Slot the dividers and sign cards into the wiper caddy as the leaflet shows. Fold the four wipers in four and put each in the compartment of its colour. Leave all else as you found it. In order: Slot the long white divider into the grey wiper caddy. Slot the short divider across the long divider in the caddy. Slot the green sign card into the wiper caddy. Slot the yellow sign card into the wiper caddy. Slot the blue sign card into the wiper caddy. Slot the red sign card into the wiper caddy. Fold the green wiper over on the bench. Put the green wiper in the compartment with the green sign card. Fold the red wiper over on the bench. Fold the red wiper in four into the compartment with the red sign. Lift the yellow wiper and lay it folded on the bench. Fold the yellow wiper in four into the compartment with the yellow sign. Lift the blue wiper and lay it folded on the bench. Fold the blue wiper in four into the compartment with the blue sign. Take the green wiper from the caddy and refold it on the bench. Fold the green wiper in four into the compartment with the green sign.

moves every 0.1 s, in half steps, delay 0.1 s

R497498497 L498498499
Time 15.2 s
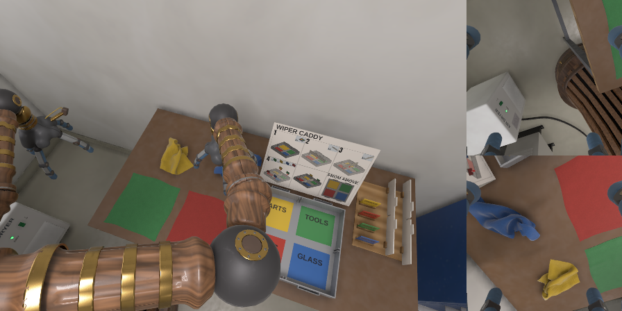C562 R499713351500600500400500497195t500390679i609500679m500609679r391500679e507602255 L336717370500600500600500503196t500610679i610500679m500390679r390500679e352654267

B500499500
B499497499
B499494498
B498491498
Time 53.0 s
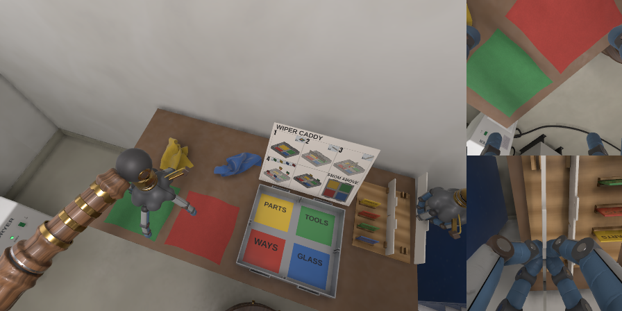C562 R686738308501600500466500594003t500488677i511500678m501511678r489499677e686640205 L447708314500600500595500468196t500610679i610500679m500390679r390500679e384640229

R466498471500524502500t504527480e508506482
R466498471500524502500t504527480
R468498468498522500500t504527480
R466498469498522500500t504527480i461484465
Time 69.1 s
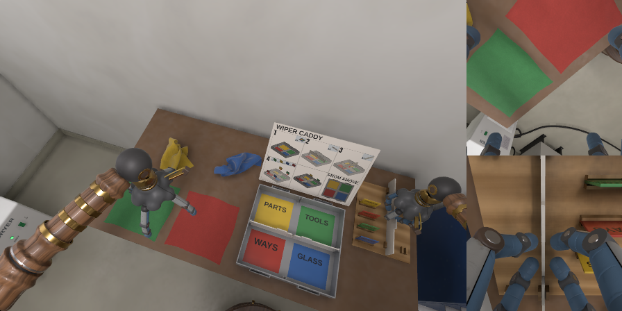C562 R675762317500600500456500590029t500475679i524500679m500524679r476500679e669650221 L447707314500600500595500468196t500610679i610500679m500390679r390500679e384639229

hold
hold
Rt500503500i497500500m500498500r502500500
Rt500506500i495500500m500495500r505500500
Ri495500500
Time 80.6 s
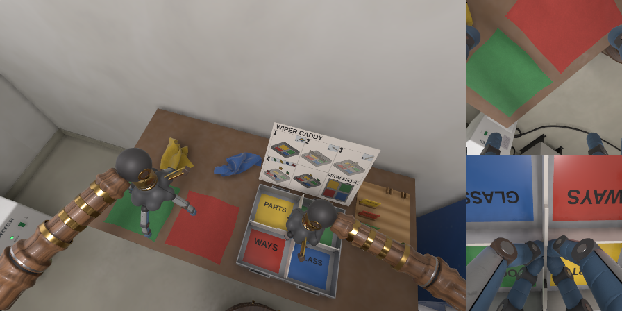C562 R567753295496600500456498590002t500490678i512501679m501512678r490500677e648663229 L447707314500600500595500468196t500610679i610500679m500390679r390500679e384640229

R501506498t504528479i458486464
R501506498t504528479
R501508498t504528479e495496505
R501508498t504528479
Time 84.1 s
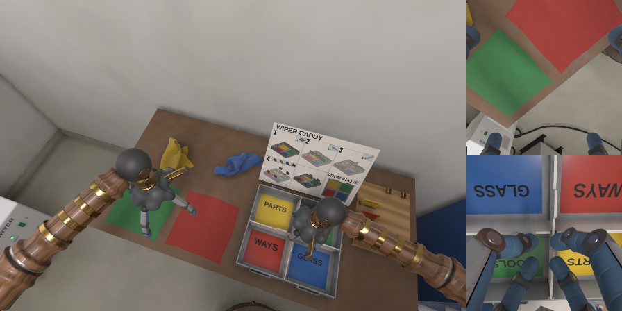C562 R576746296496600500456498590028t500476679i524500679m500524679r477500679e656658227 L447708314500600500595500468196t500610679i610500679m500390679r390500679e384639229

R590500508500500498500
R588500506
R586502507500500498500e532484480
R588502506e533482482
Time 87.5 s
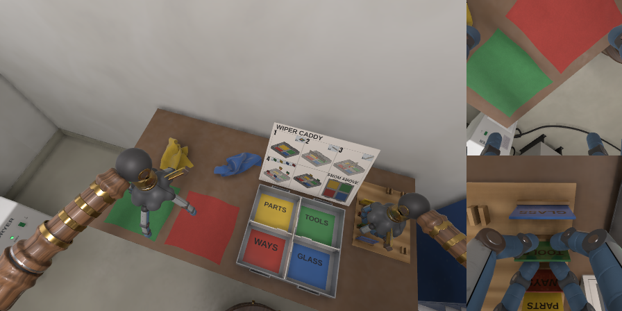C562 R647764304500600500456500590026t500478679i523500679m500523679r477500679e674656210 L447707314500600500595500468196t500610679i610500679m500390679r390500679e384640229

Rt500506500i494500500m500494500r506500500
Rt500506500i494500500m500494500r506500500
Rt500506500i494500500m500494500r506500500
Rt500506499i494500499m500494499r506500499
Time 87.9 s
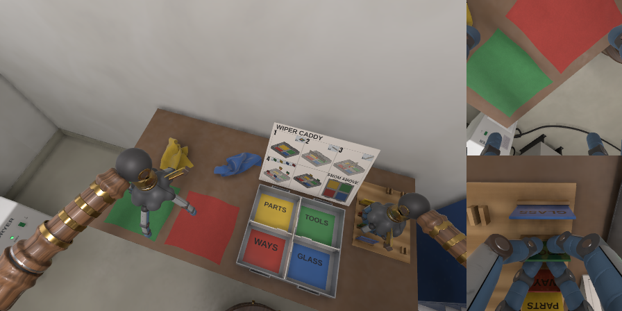C562 R647763304500600500456500590010t500486680i516500680m500516680r484500680e674656210 L447707314500600500595500468196t500610679i610500679m500390679r390500679e384640229

Rt500502499i494500499m500493499r507500499
Rt500502499i498500499m500498499r502500499
Rt500512493i484500490m500483490r517499490
Rt500524485i470500478m500469477r531499477
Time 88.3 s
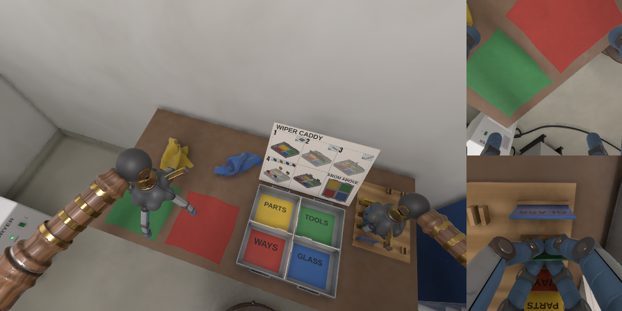C562 R647763304500600500456500590006t500488679i513500679m500513679r487501679e674656210 L447707314500600500595500468196t500610679i610500679m500390679r390500679e384640229

Rt500530478i461501468m501460467r540499467
Ri463501470
Rt500527480
Rr538498469
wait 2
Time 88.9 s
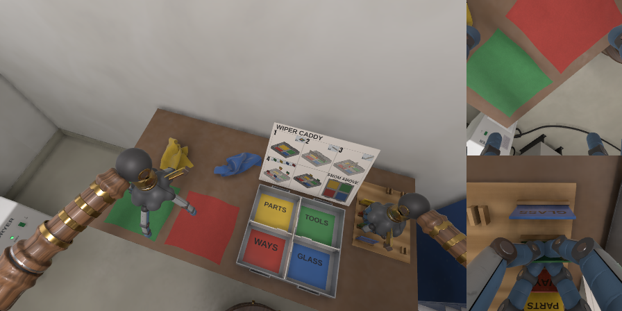C562 R647764304500600500456500590002t500490678i510500677m499511678r489501678e674656210 L447707314500600500595500468196t500610679i610500679m500390679r390500679e384640229

R501490498e501490506
R501478498
R501460498
R501444496i464501471r538497468
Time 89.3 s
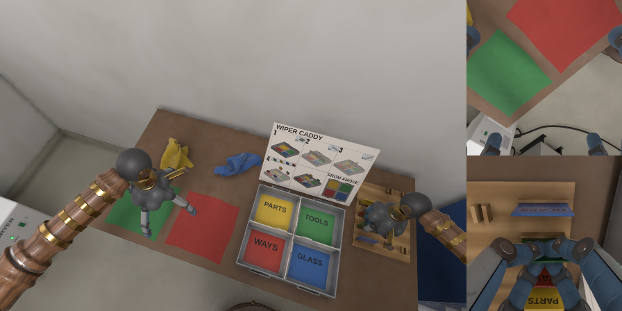C562 R647760304500600500456500590002t500490678i510500677m499511678r489501678e675654210 L447707314500600500595500468196t500610679i610500679m500390679r390500679e384639229

R501432498
R496426501e518466506
R480432511e507466521
R462446521e490476535
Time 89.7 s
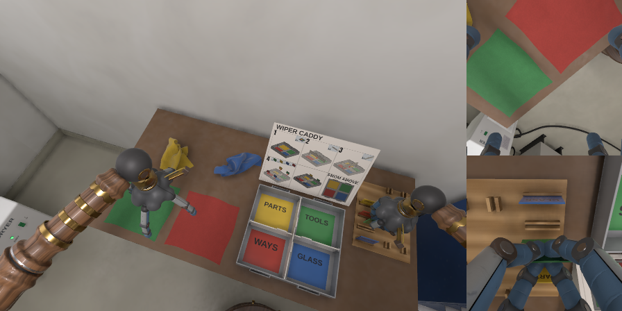C562 R645743305500600501456500590002t500490678i510500677m499511678r489501678e680647210 L447707314500600500595500468196t500610679i610500679m500390679r390500679e384640229

R444470532e472488548
R437488537m502462469r538496469e460496557
R433496538e455502554
R433496538e453502552
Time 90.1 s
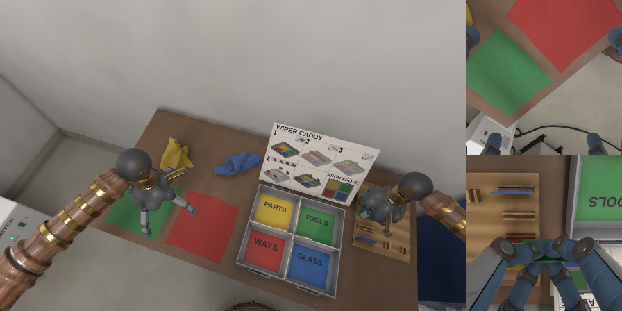C562 R631739314500600500456500590002t500490678i510500677m499511678r489501678e673645221 L447708314500600500595500468196t500610679i610500679m500390679r390500679e384640229

R433498536e451500553
R434498536e448498551
R435496538i465502472r538495469e446496552
R433498538
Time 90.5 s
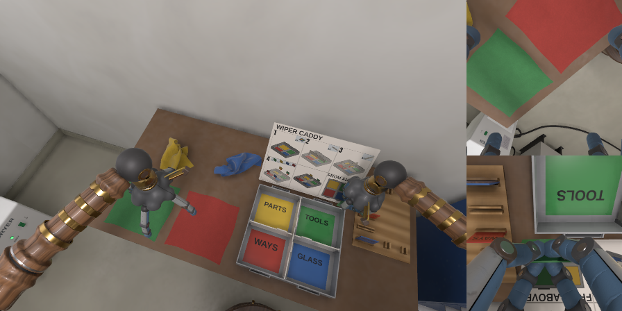C562 R616739322500600499456501590002t500490678i511500677m499511678r489501678e662645232 L447707314500600500595500468196t500610679i610500679m500390679r390500679e384639229

R433502536
R438506533
R460526522502498501500
R481542508
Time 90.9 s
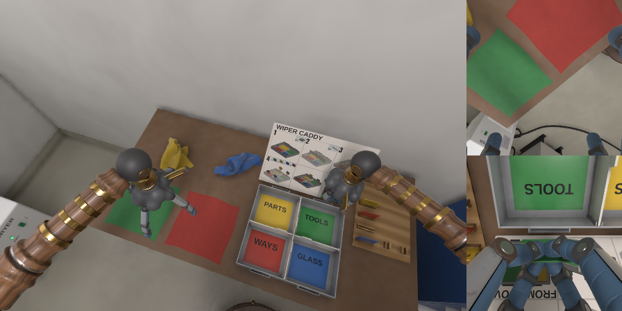C562 R602742330500600499455500589002t500490678i511500677m499511678r489501678e650646240 L446708314500600500595500468196t500610679i610500679m500390679r390500679e384639229

R496538499e476512510
R501524498502500500500
Rt499527480m503461468r538494468
R501502496
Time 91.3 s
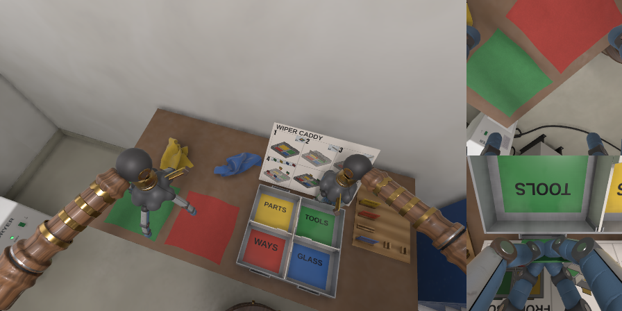C562 R602749330500600500455500589002t500490678i511500677m499511678r489501678e647648240 L447707314500600500595500468196t500610679i610500679m500390679r390500679e384639229

hold
hold
hold
R501502496500502498500
R501506496
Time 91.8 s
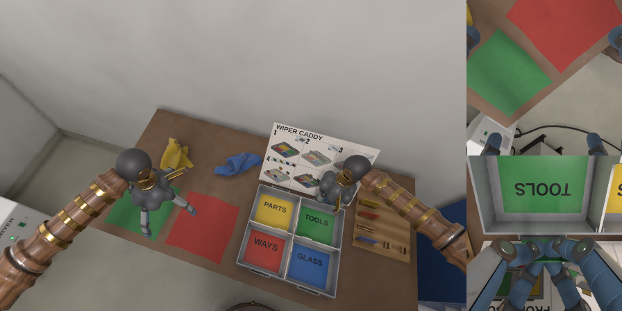C562 R602749330500600500455500590002t500490678i511500677m499511678r489501678e647648240 L447707314500600500595500468196t500610679i610500679m500390679r390500679e384640229

R501506496498502499500
R501504496498504499500
R500502498500502498500
hold
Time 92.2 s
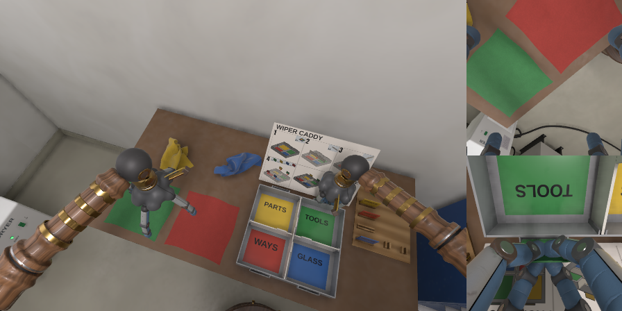C562 R602750330502600498457502590002t500490678i511500677m499511678r489501678e645649241 L447707314500600500595500468196t500610679i610500679m500390679r390500679e384640229

hold
R503498495t499527480i465503472r538493468
hold
hold
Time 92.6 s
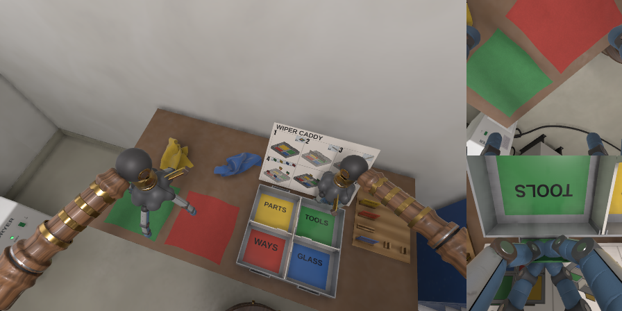C562 R602751330502600499457502590002t500490678i511500677m499511678r489501678e645649241 L447707314500600500595500468196t500610679i610500679m500390679r390500679e384640229

hold
R500500498
hold
R501502498
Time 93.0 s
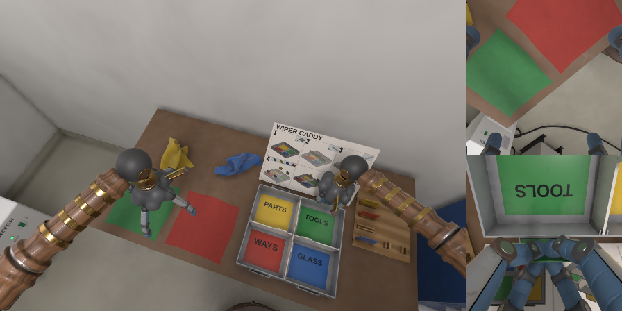C562 R602751330502600499457502590002t500490678i511500677m499511678r489501678e645649241 L447707314500600500595500468196t500610679i610500679m500390679r390500679e384640229

R503504497
R501508498t499527480i465504473m504462468r538492468
R501508498t499527480
R501508498t499528480
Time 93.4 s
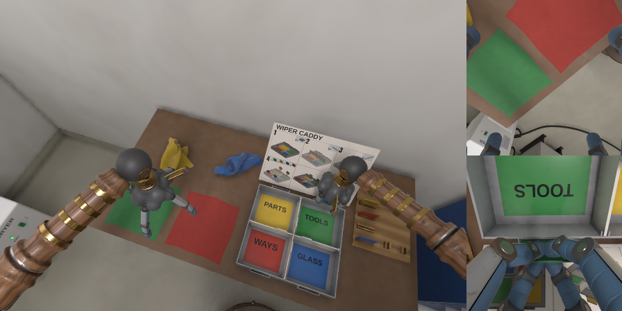C562 R602753330502600499457502590002t500490678i511500677m499511678r489501678e644650241 L447707314500600500595500468196t500610679i610500679m500390679r390500679e384640229

R501508496t499528480
R501508496t499528480
R501508498t499528480
R500506498t499528479
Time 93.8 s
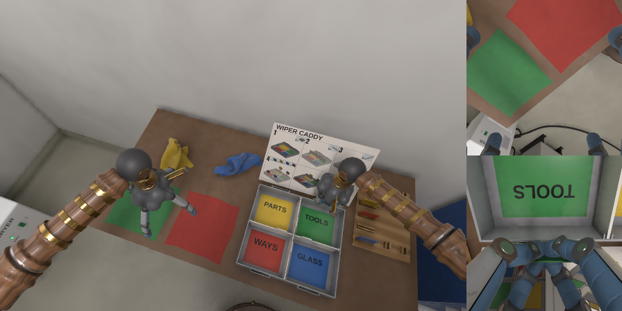C562 R602755330502600498457502590002t500490678i511500677m499511678r489501678e643651241 L447707314500600500595500468196t500610679i610500679m500390679r390500679e384640229

R500504498t499528479
R501502498t499528479i466504473
R501502496t499528479r538492468
Rt499528479
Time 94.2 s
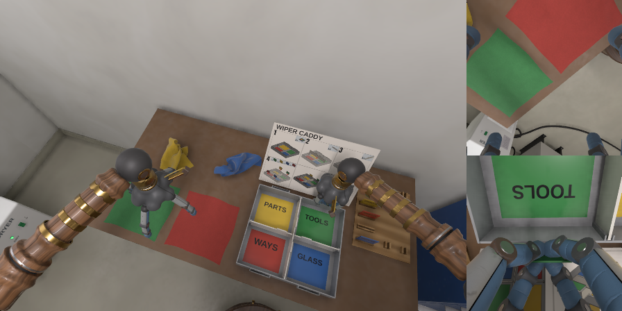C562 R602756330502600499457502590002t500490678i511500677m499511678r489501678e642651241 L447707314500600500595500468196t500610679i610500679m500390679r390500679e384639229

Rt499528479r538491468
Rt499528479m505462468
Rt498528479
Rt499522486i473503482m503470478r530497478
Rt500508496i490501495m501489494r511497494
R501500498t500499500i501500500m500501500r499500500
hold
Rt500499499i501500499m501501499r499499499
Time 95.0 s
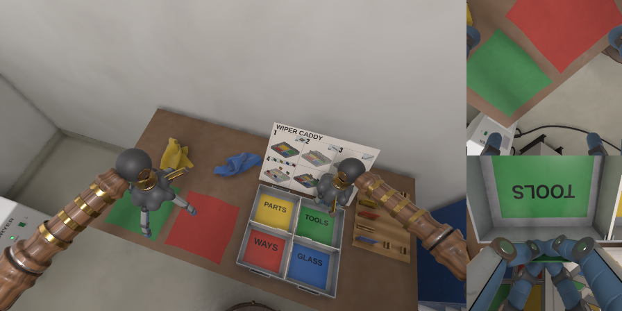C562 R602755330502600499457502590006t500488679i512499678m499513679r486502679e642651241 L447707314500600500595500468196t500610679i610500679m500390679r390500679e384640229

Rt500498499i502500499m501501499r499499499
Rt500494500i506501500m501505500r495499500
Rt500488500i512501501m501511500r489499500
Ri511501501
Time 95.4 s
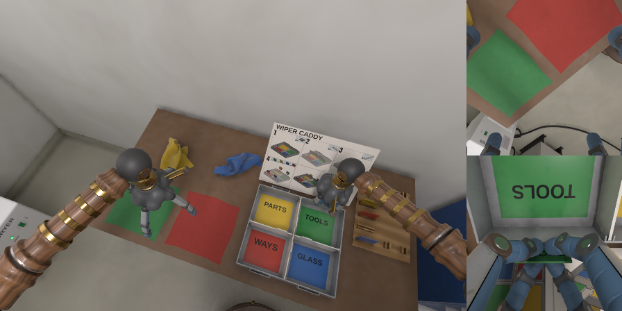C562 R602756331502600499457502590017t500481678i518500677m500518678r482501678e642651241 L447707314500600500595500468196t500610679i610500679m500390679r390500679e384640229

Rt500495500i506500501m500506501r494499501
hold
hold
R501488496
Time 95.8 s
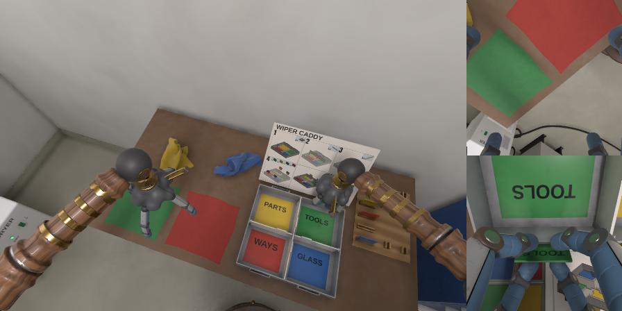C562 R602756330502600499457502590029t500476678i524500678m500524679r476500679e642651241 L447707314500600500595500468196t500610679i610500679m500390679r390500679e384639229

R501474496
R503456497
R511444495e520472506
R538450487
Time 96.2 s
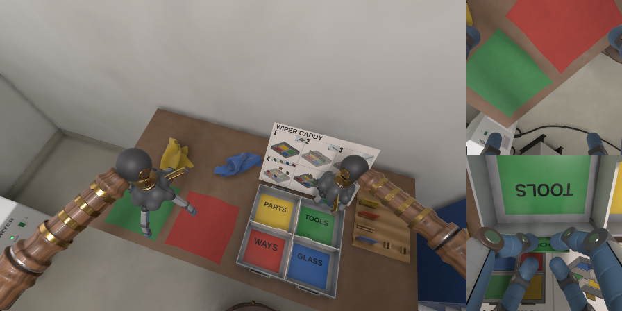C562 R603747330502600499457502590029t500476678i524500678m500524679r476500679e647647241 L447707314500600500595500468196t500610679i610500679m500390679r390500679e384640229

R565466479
R580486473
R586496474e542496470
R588500473e540494470
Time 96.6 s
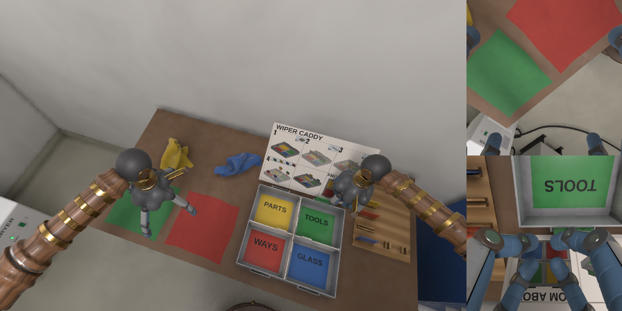C562 R619743326502600499457502590029t500476678i524500678m500524679r476500679e659646233 L447707314500600500595500468196t500610679i610500679m500390679r390500679e384639229

R586500474e538496470
R584500472e536498469
R587500476e530498472
R588504488e520498479
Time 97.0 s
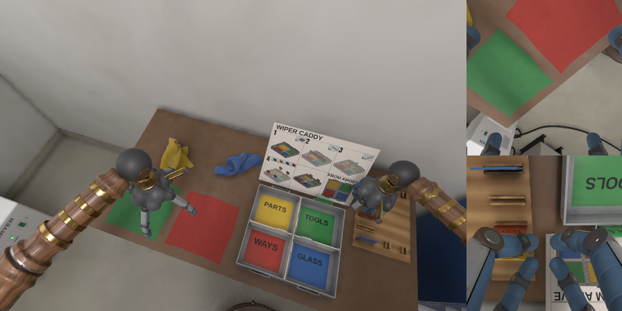C562 R638743321502600499457502590029t500476678i524500678m500524679r476500679e669645225 L447707314500600500595500468196t500610679i610500679m500390679r390500679e384639229

R583508503e503498497
R568518529502500501500e479498523
R553528549503498503500
R530544540
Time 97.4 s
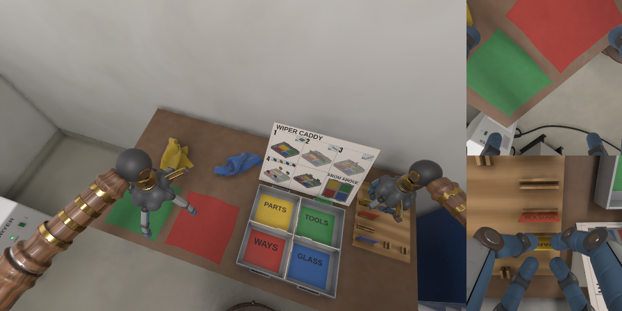C562 R654748327500600499456500590029t500476678i524500678m500524679r476500679e665645228 L447707314500600500595500468196t500610679i610500679m500390679r390500679e384639229

R512554518
R505544503
R501526498
hold
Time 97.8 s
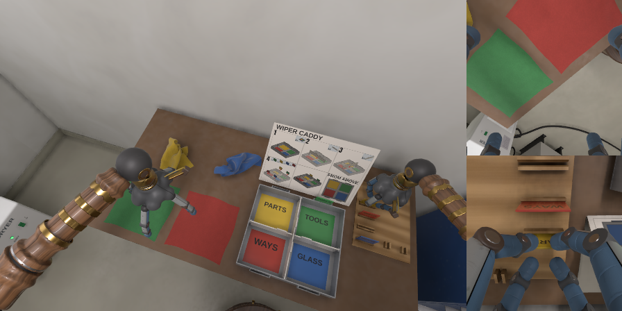C562 R656757330500600499456500590029t500476678i524500678m500524679r476500679e658649232 L447708314500600500595500468196t500610679i610500679m500390679r390500679e384639229

R499502496
hold
R499500496
hold
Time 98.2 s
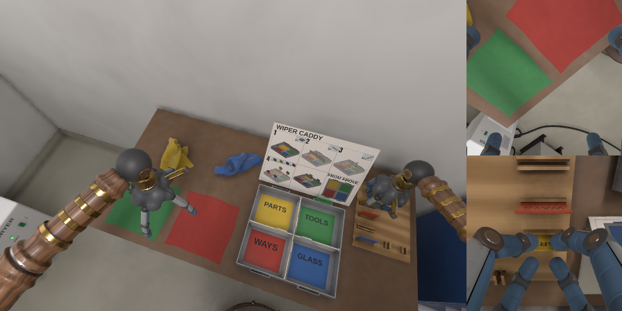C562 R656758330500600500456500590029t500476678i524500678m500524679r476500679e658649232 L447707314500600500595500468196t500610679i610500679m500390679r390500679e384639229

R501502496
R501504498
R500510498
R499516496
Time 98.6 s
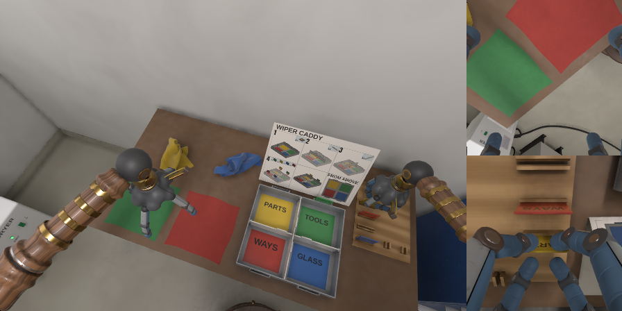C562 R656759330500600500456500590029t500476678i524500678m500524679r476500679e657649233 L447707314500600500595500468196t500610679i610500679m500390679r390500679e384639229

R501518496
R501516498
R500512498
R500506498502500500500
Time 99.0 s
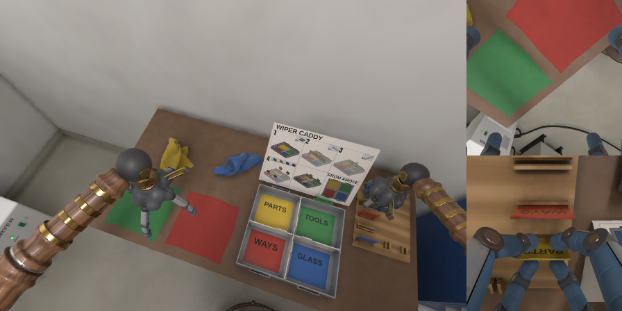C562 R655763330500600500456500590029t500476678i524500678m500524679r476500679e654651234 L447707314500600500595500468196t500610679i610500679m500390679r390500679e384639229

hold
hold
hold
R501498496t500504500i496500500m500495500r505500500
hold
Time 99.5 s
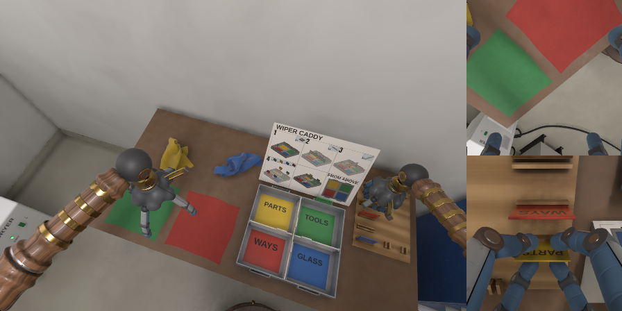C562 R656764330500600500456500590028t500476678i524500678m500524679r476500679e654651233 L447707314500600500595500468196t500610679i610500679m500390679r390500679e384639229

Rt500504501i496500501m500495500r505500500
Rt500504501i496500501m500495500r506500500
Rt500505500i495500500m500495500r505500500
Rt500506500i494500500m500494500r506500500
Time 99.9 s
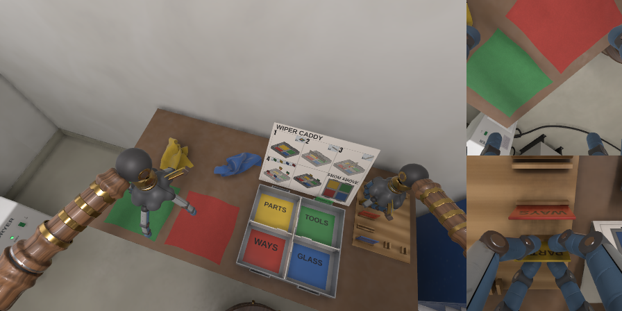C562 R656764330500600500456500590017t500482679i519500680m500518679r482500679e654651233 L447707314500600500595500468196t500610679i610500679m500390679r390500679e384639229

Rt500506499i494500499m500494499r506500499
Rt500505500i494500500m500494500r506500500
Rt500500499i494500499m500499499r501500499
Rt500511494i484500491m500484490r517500490
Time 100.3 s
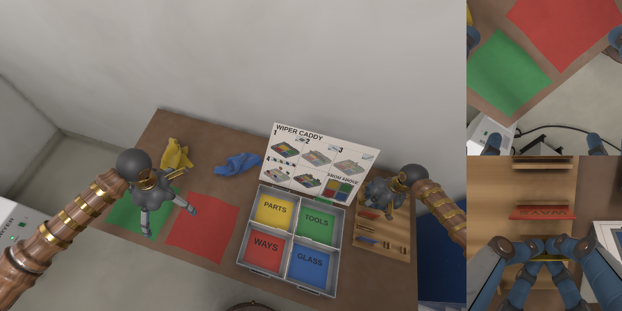C562 R656764330500600500456500590007t500487680i514500680m499513680r486500680e654651233 L447707314500600500595500468196t500610679i610500679m500390679r390500679e384639229

R501500496t500522485i470501478m501469477r531499477
Rt500529479i462501467m501460467r541499466
Ri464501469
Rt500526481m501462469r538498468
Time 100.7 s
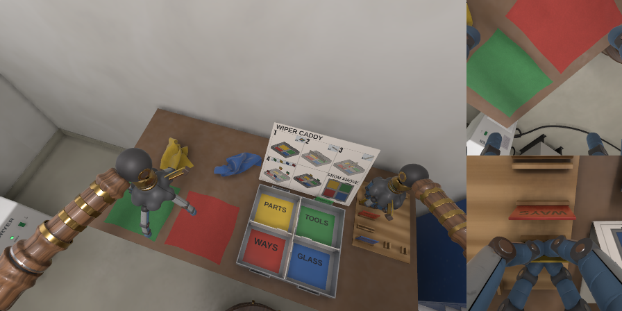C562 R656764330500600500456500590001t500490677i510499677m499511677r489501678e654652233 L447707314500600500595500468196t500610679i610500679m500390679r390500679e384639229

Ri465502471r538498469
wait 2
R501490496
R501478496
R499460496e517480502
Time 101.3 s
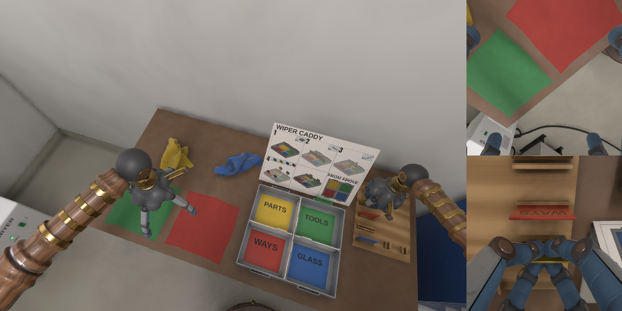C562 R656762330500600500456500590002t500490677i510499677m499511678r489501678e656651233 L447707314500600500595500468196t500610679i610500679m500390679r390500679e384639229

R500446498
R501432498
R499426494
R492426483
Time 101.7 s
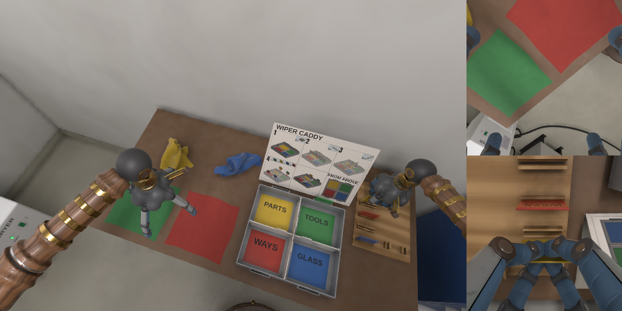C562 R655750330501600501456500590002t500490677i510499677m499511678r489501678e664645230 L447707314500600500595500468196t500610679i610500679m500390679r390500679e384639229

R481436472e537474481
R469458456t499526481r538497468
R457480446
R444492454
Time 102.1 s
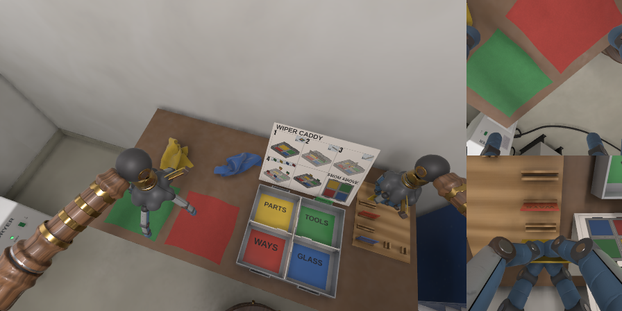C562 R650739323501600501456499590002t500490677i510499677m499511678r489501678e673642222 L447707314500600500595500468196t500610679i610500679m500390679r390500679e384640229

R433496470
R426500493e478504522
R425500512t499526481i465503470r538496468e466500539
R429500521e459500543
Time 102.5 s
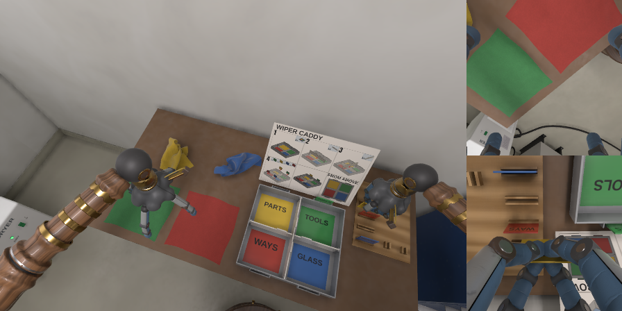C562 R635738319501600501456499590002t500490677i510499677m499511677r489501678e671644224 L447707314500600500595500468196t500610679i610500679m500390679r390500679e384640229

R429500521e455502543
R429498521e454502542
R429498521e452504542
R429498523e448502543
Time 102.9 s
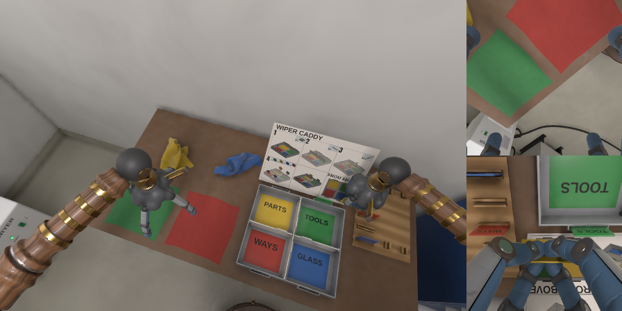C562 R619738324500600500456500590002t500490677i510499677m499511677r489501678e661644233 L447708314500600500595500468196t500610679i610500679m500390679r390500679e384640229

R429498523t499526481i465504471m502462469e446500541
R429498523t499526481e444500540
R429498523t499526481e443500538
R429498523t499526481e441498538
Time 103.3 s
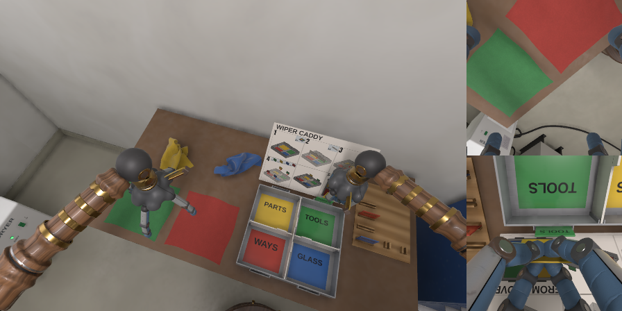C562 R602738330500600500456500590002t500490677i510499677m499511678r489501678e650644241 L447707314500600500595500468196t500610679i610500679m500390679r390500679e384639229

R429496523t499526481r539495468
R429496521t499526481
R429498521t499526481
R429498521t499526481
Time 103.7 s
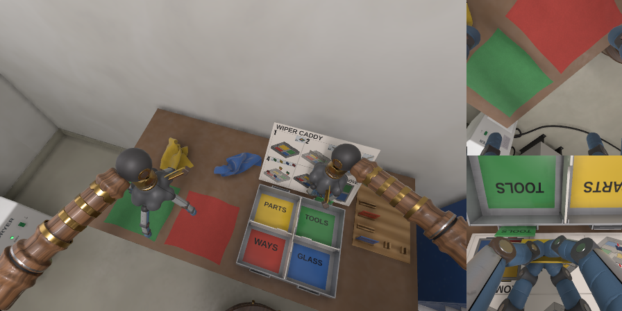C562 R586738335500600500456500590002t500490677i510499677m499511677r489501678e636644248 L447707314500600500595500468196t500610679i610500679m500390679r390500679e384640229

R429498523t498526481i465505471e425490532
R429498523t498526481e421486533
R429498523t498526481
R431508520t498526481
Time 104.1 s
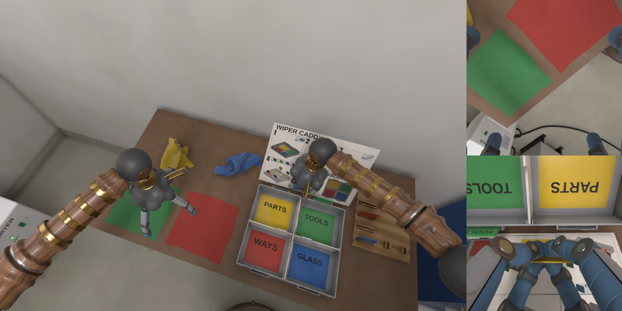C562 R570738341500600500456500590002t500490677i510499677m499511678r489501678e620641254 L447707314500600500595500468196t500610679i610500679m500390679r390500679e384639229

R439518519502498500500t498526481
R463534509t498526481
R488544501t498526481
R501538498t498526481r539494468
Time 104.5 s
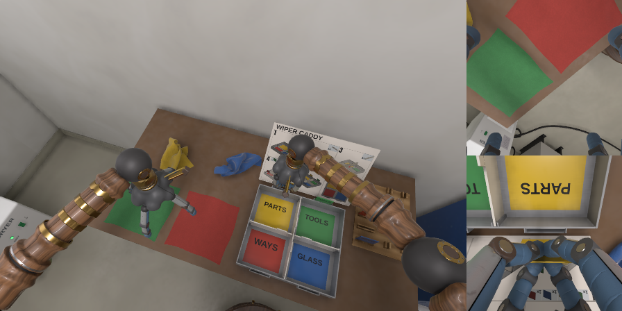C562 R558744345501600500456501590002t500490677i510499677m499511678r489501678e605644256 L446708314500600500595500468196t500610679i610500679m500390679r390500679e384639229

R505522497t498526481
R503508495t498526481
Rt498526481
R501498496t498526481
